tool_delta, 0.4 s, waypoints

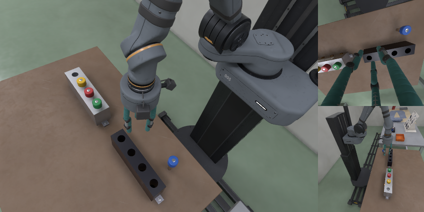R -1 566 321, -1 100 1, 93 1 -37, 52. Base. Camera 726, 10 82 57, 99 -12 0

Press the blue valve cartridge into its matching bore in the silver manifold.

R463643514499500500500 B500500500
